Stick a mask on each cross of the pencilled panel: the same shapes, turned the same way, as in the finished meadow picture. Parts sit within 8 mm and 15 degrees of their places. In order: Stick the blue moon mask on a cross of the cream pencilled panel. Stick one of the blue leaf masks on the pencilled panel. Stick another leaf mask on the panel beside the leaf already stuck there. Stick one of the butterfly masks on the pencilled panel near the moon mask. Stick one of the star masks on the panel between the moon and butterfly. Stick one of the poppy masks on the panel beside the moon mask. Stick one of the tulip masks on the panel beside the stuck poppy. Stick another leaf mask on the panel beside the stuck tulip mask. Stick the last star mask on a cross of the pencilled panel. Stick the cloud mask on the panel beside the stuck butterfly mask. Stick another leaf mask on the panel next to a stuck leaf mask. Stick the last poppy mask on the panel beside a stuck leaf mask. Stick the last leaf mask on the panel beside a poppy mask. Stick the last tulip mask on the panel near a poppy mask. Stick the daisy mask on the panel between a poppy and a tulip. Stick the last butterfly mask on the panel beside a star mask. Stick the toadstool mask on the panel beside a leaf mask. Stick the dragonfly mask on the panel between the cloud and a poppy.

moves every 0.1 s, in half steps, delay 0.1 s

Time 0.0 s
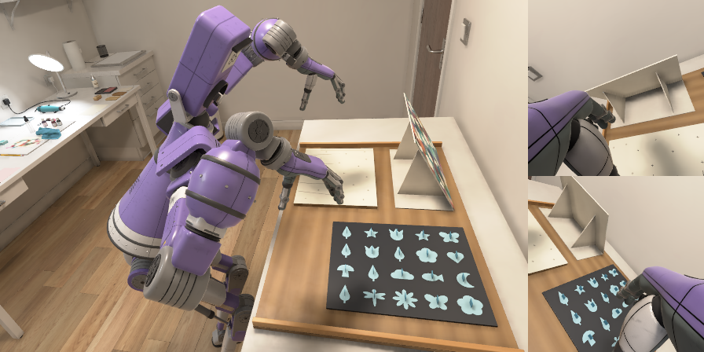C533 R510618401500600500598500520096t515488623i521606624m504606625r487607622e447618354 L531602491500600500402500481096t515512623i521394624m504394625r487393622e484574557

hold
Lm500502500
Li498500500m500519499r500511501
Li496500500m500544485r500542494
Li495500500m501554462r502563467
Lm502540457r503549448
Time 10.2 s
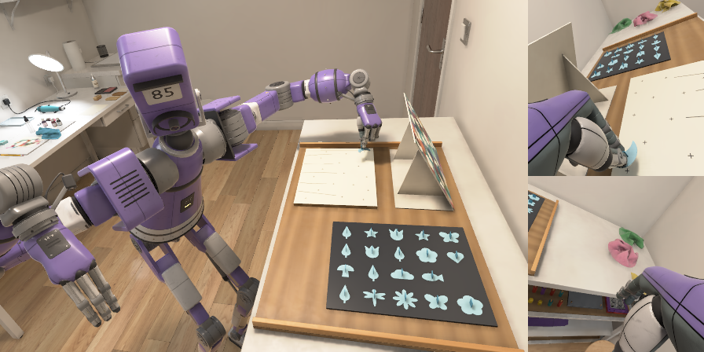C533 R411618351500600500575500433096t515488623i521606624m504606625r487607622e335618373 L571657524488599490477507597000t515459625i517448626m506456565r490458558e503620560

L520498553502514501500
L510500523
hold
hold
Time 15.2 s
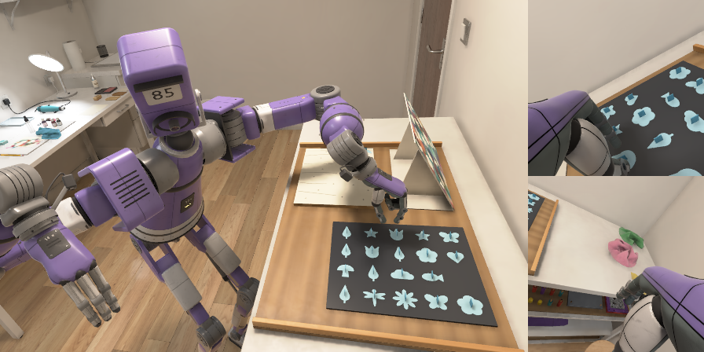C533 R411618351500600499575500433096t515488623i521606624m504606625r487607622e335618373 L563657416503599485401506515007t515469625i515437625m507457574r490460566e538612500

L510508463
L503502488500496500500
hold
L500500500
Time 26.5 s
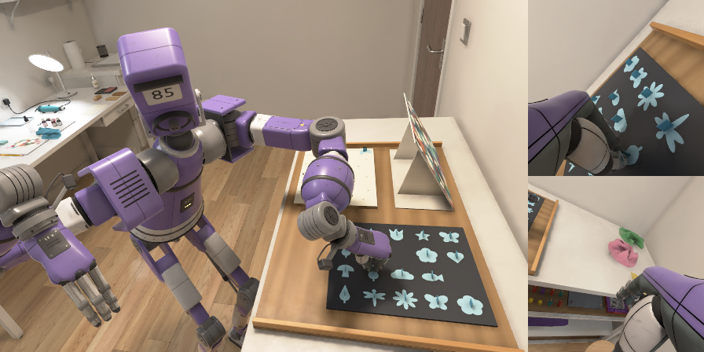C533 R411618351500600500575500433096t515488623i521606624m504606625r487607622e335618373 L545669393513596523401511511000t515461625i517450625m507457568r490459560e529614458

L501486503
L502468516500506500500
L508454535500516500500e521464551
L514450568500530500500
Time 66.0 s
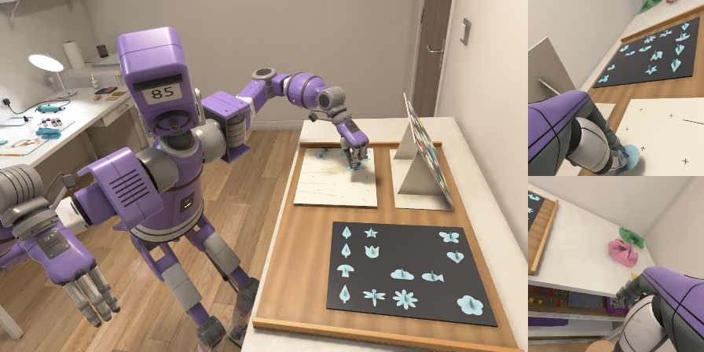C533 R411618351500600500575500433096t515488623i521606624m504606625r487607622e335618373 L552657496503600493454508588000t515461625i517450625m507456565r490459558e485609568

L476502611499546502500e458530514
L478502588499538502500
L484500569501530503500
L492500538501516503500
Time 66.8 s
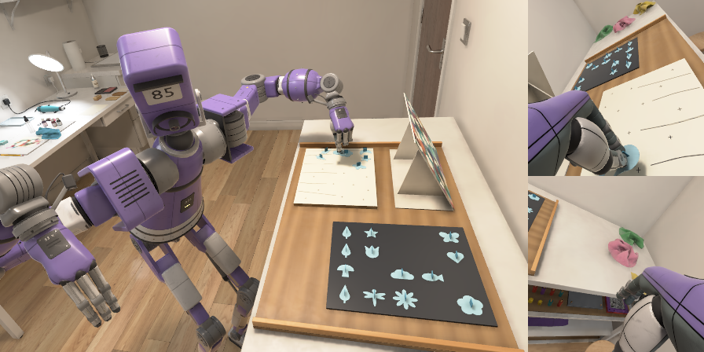C533 R411618351500600500575500433096t515488623i521606624m504606625r487607622e335618373 L548657517500600492482508598000t515461625i517450625m507456565r490459558e478614571

L501524503502494501500t502490497r500499500
L502546501502488501500
L500546500500490500500
L500536500
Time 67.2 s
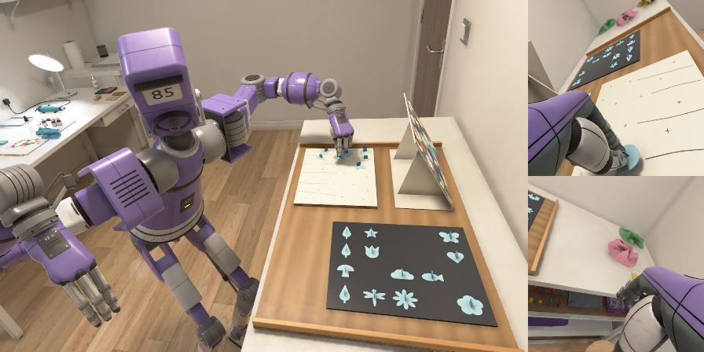C533 R411618351500600500575500433096t515488623i521606624m504606625r487607622e335618373 L548664517500600492476507597000t515461625i517450625m507456565r490458558e477615571

L500526500
L500518500
L500508500
hold
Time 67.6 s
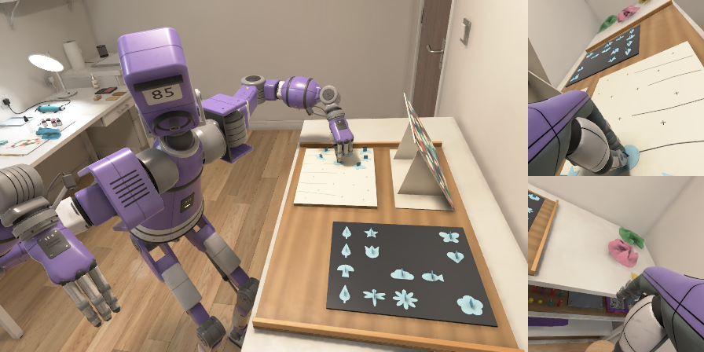C533 R411618351500600500575500433096t515488623i521606624m504606625r487607622e335618373 L548668517501600492476508597000t515461625i517450625m507456565r490458558e477615571

hold
L500502500t502492498i500504499
L500500500t501497500i500501500
Lt500501500i500499500
Lt500502500
Lt500502499i500498500
L500500500t500502500
L499494502t500505500i499491501m500500501r500501501
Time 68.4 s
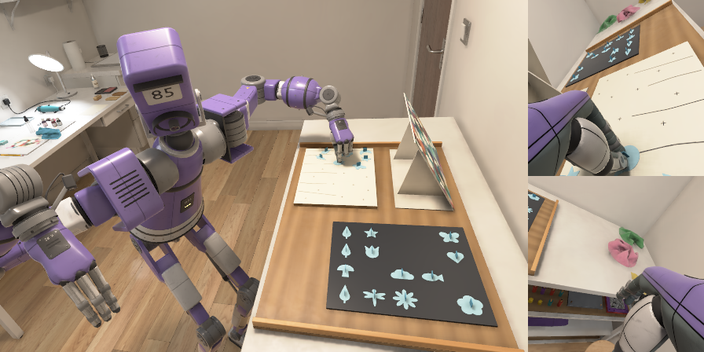C533 R411618351500600500575500433096t515488623i521606624m504606625r487607622e335618373 L548668517500600492476508597000t515463625i517449625m507456565r490458558e477615571

L499486502t500511499i497481500m500500505r500501504
L500472500t500508499i497482500m500500506r500501505
L502460494501498498500t500502499i499494498m500500506r500501505
L507464472500492500500m499500502r500501504
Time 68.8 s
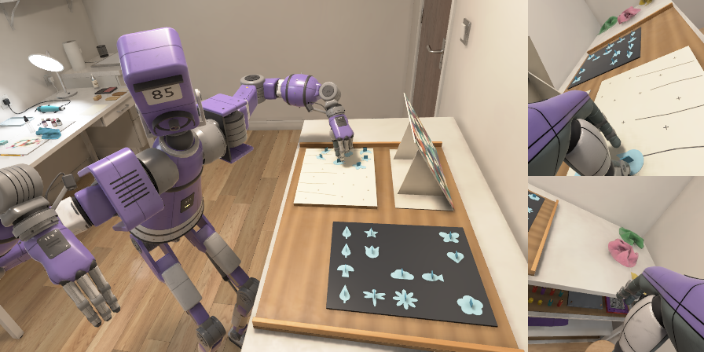C533 R411618351500600500575500433096t515488623i521606624m504606625r487607622e335618373 L548662517501600492476508597012t515472624i515434626m507456571r490459563e477614571

L511474444500486500500i500504500m499500502e517492496
L517480412500476500500t500499500i500502500m500500502e531488493
L520484388500468500500m500500502e549478485
L519492376500464500500e562476479
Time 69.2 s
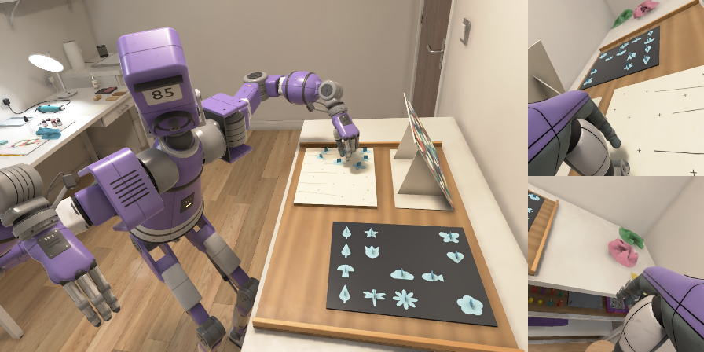C533 R411618351500600499575500433096t515488623i521606624m504606625r487607622e335618373 L551657503502600493463507593008t515470624i515437625m506457573r490460565e480612570

L515500375500460500500e574482469
L509500373500458500500e586496461
L503502372500456500500e601516445
L498500374501452498500
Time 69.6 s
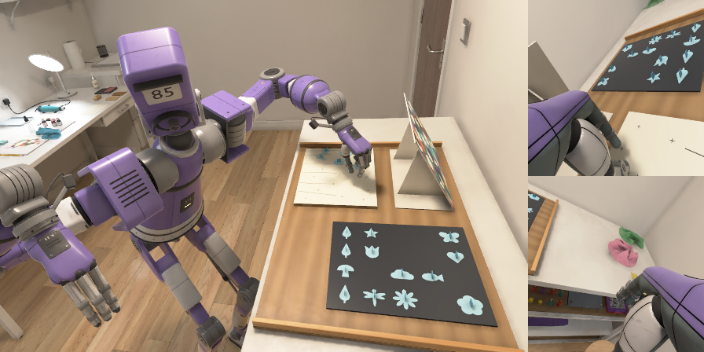C533 R411618351500600499575500433096t515488623i521606624m504606625r487607622e335618373 L553657476503600495438506578008t515470624i515437625m506457574r490460566e497609563

L490500373499448497500
L479500378499446497500
L467500386499444497500
L454500394501442498500
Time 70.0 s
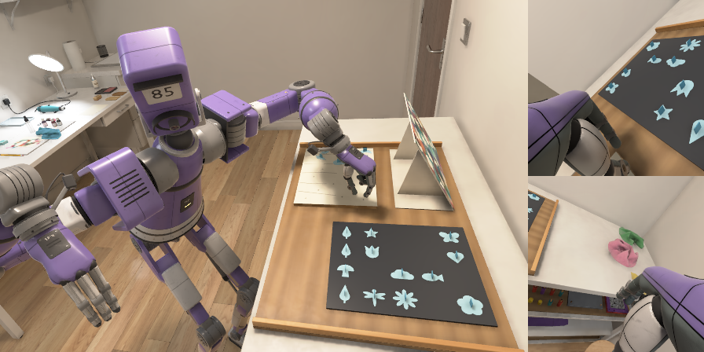C533 R411618351500600499575500433096t515488623i521606624m504606625r487607622e335618373 L550657449505600496413507549008t515470624i515437625m506457574r490460566e521616544

L448502409501444498500
L446506429501452498500e545520348
L456510455501464498500e522506388
L476506480500480500500e508498441
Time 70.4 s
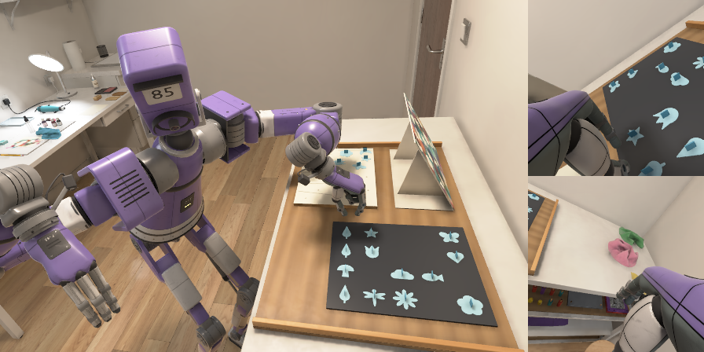C533 R411618351500600500575500433096t515488623i521606624m504606625r487607622e335618373 L539658432508600498401508515008t515470624i515437625m506457574r490460566e536624509

L491504494
hold
L499502502502500501500
hold
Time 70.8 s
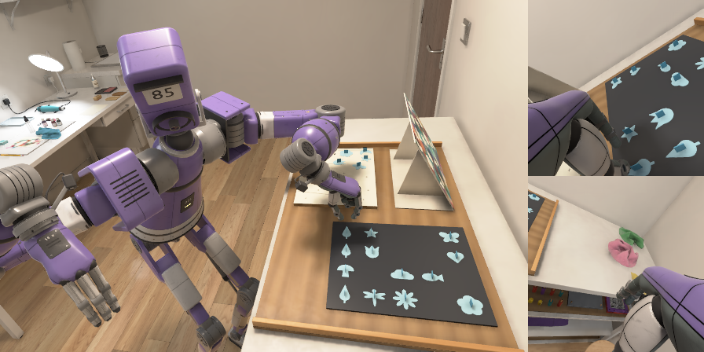C533 R411618351500600500575500433096t515488623i521606624m504606625r487607622e335618373 L537659430508600498401508509008t515470624i515437625m506457574r490460566e537624502

hold
L501524498t500498500i500503500e500498504
L501544498t500496500i500505500e500500506
L502544501e499504504
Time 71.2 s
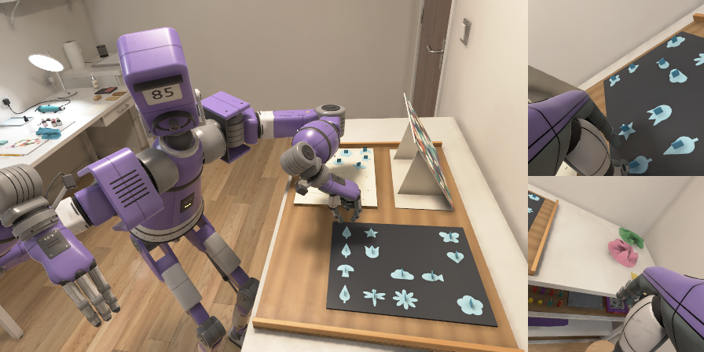C533 R411618351500600500575500433096t515488623i521606624m504606625r487607622e335618373 L537664430507600499401508509005t515468624i515439626m506457574r490460566e537623502

L500536500t500496500i500505500
L500522500t500497500i500505500
L500512500t500497500i500505500
Lt500497501i501506500
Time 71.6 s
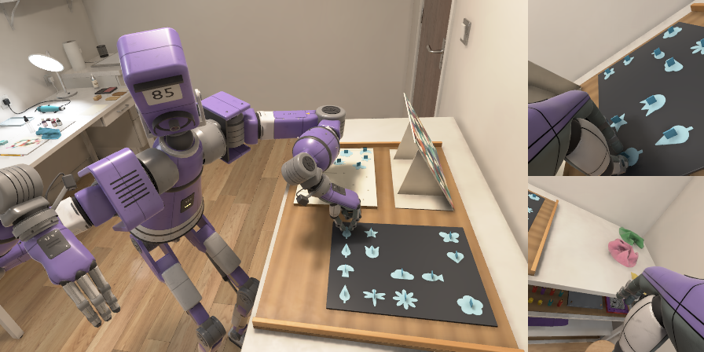C533 R411618351500600500575500433096t515488623i521606624m504606625r487607622e335618373 L537669430507600499401507509000t515464624i516445626m506457574r490460566e537625503

Lt500496500
L500500500t500495500
Lt500498499
Lt501494498i501506498m500500499r500500499
Li501508497m500500497r500500497
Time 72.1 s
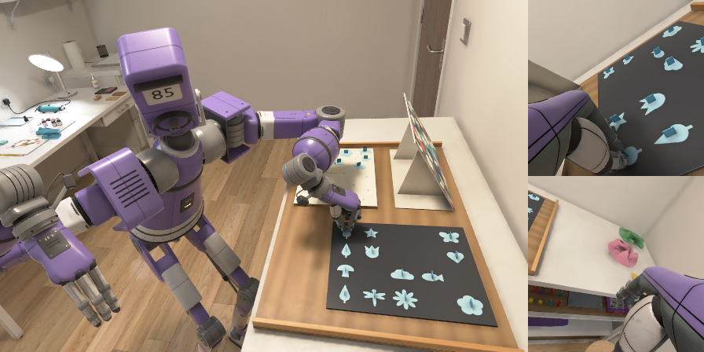C533 R411618351500600500575500433096t515488623i521606624m504606625r487607622e335618373 L537669430507600499401507509000t515462625i517448626m506457574r490460565e537625503

Lt501493498
L500498500m500500497r500500497
L500492500i501506498m500500497r500500497
L501484503m500500497
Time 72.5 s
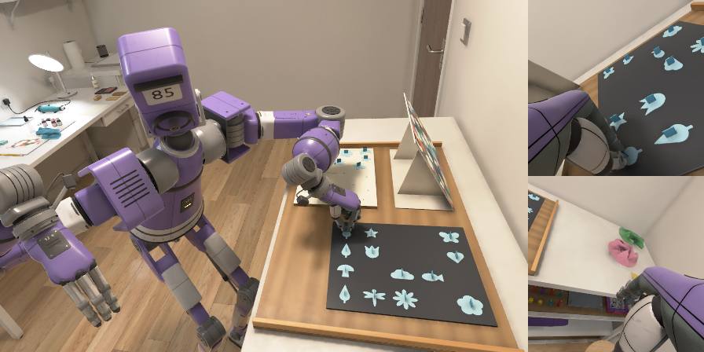C533 R411618351500600500575500433096t515488623i521606624m504606625r487607622e335618373 L537669430507600499401507509000t515461624i517449625m506456571r490460562e537625503

L513470516500504500500m500500497r500499498
L525458534500508500500
L543452560500514500500m500499498r500499498
L556456582500520500500
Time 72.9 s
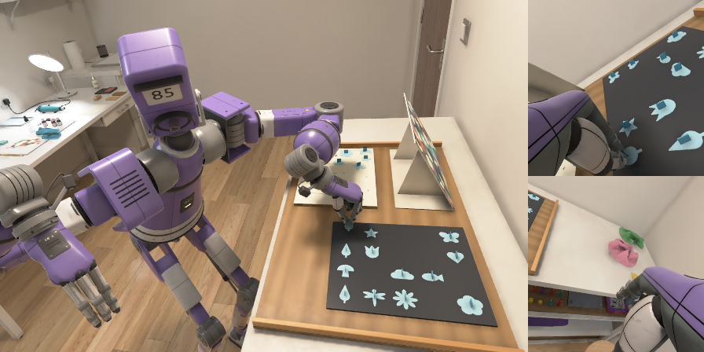C533 R411618351500600500575500433096t515488623i521606624m504606625r487607622e335618373 L541662435507600499401508513000t515461624i517449625m506456567r490459559e536621514

L557474600499524502500
L550490612497528501500
L535498619498530499500
L520498624500530500500
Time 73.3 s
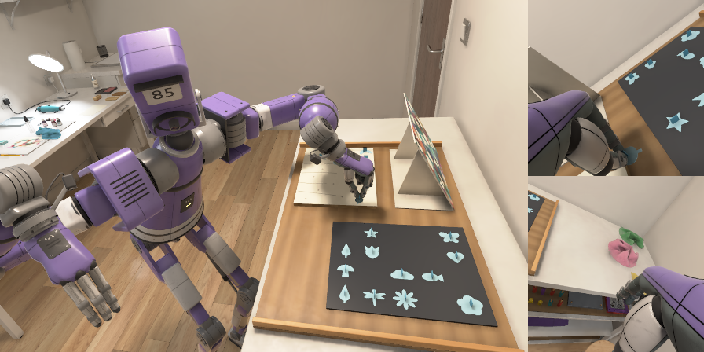C533 R411618351500600500575500433096t515488623i521606624m504606625r487607622e335618373 L552657457507600497405507531000t515461624i517449625m506455566r490458558e519615546

L501500623500530500500
L484500623498530499500e352470597
L462500618500530500500e347474577
L447498612500530500500e348478554
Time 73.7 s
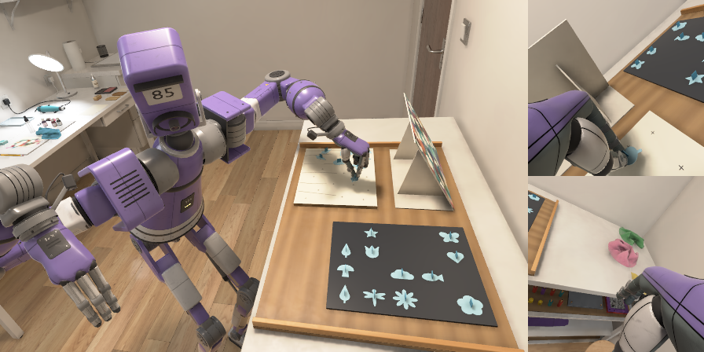C533 R411618351500600500575500433096t515488623i521606624m504606625r487607622e335618373 L552657480506600496413508549000t515461624i517449625m506455566r490458558e497610563

L435500606500528500500e349486535
L428500596500526500500e354510522
L432498574500522500500e380524509
L445500552499516502500
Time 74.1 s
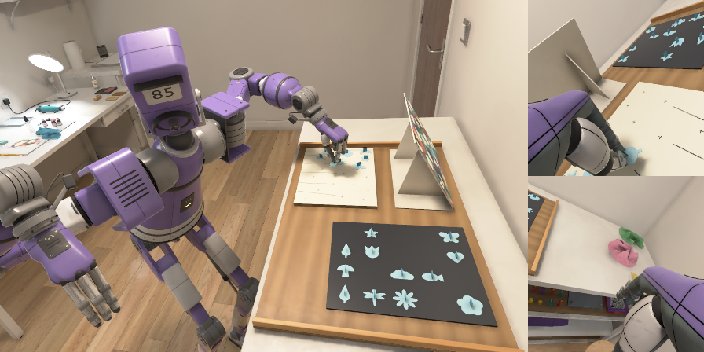C533 R411618351500600500575500433096t515488623i521606624m504606625r487607622e335618373 L539657503506600494425508565000t515461624i517449625m506455566r490458558e464608572

L469502529
L490502509501504503500
hold
hold
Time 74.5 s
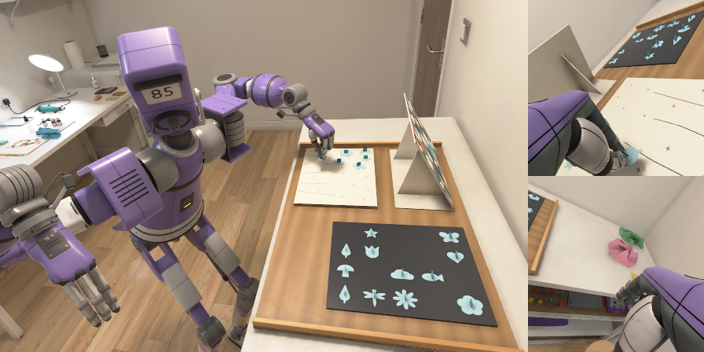C533 R411618351500600500575500433096t515488623i521606624m504606625r487607622e335618373 L532657510505600493430508571000t515461624i517449625m506455566r490458558e452611572

hold
hold
L502524501502498501500
L501546503502496501500
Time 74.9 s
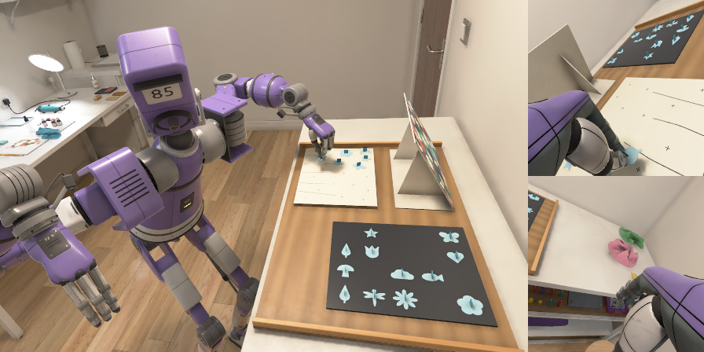C533 R411618351500600500575500433096t515488623i521606624m504606625r487607622e335618373 L532657510505600494430508571000t515461624i517449625m506455566r490458558e453611572

L499546502
L500536500
L500526500e499510502
L500516500
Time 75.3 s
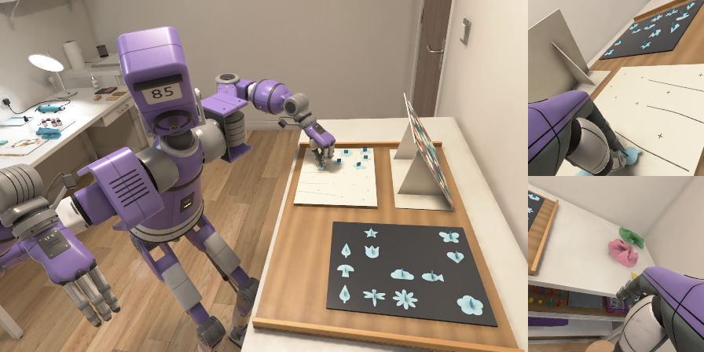C533 R411618351500600500575500433096t515488623i521606624m504606625r487607622e335618373 L532666510504600494429507570000t515461624i517449625m506455566r490458558e453611573

L500508500
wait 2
L500500500t501497499i501503499
Lt501500500i500500501
L500500500t500501500i500499500
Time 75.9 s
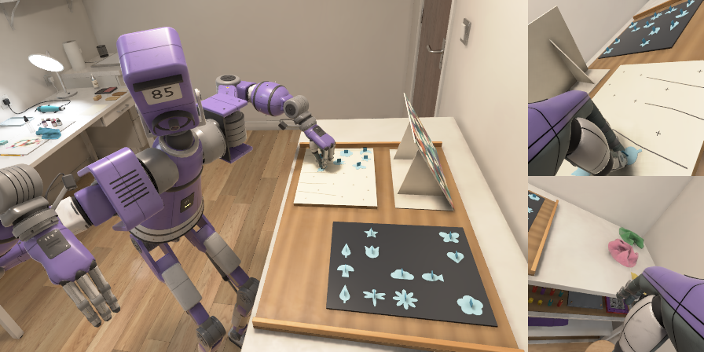C533 R411618351500600500575500433096t515488623i521606624m504606625r487607622e335618373 L532668510505600494429507570000t515461624i517449626m506455566r490458558e453612573

Lt500502500i500499500
Lt500502500i500497500
Lt500503500i499495500
L499494502t500507500i497484500m500501503r500501503
L500486500t500506500i497481499m500501505r500501505
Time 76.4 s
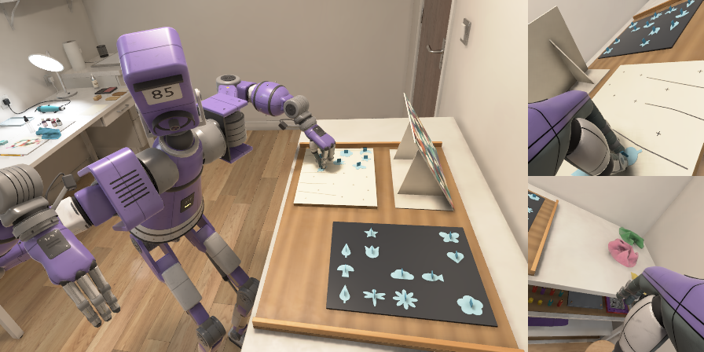C533 R411618351500600500575500433096t515488623i521606624m504606625r487607622e335618373 L532668510504600494429507570000t515465625i517448626m506455566r490459558e453612573

L498470499t500503500i499490498m500500506r500501506
L503458497500498500500i500499499m500500505
L520458487500492500500i500504501m500500502r500500503
L540468470500484500500m500500502e552488503
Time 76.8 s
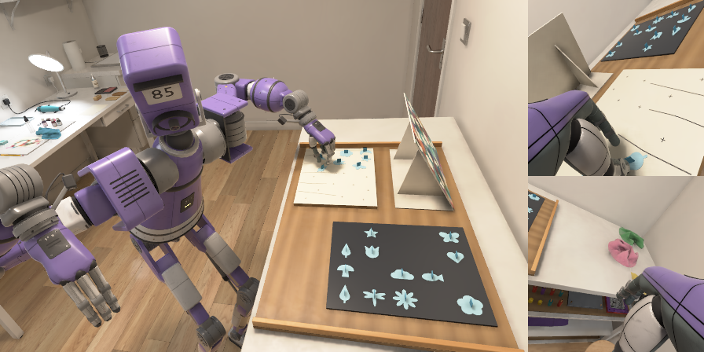C533 R411618351500600500575500433096t515488623i521606624m504606625r487607622e335618373 L532662510505600495428507569009t515469625i515434625m506456572r490460564e453610572

L558482445500476500500i500502500e591488499
L570492420500468500500e626488491
L565498401500466500500e650502475
L552500394501468498500e651518460
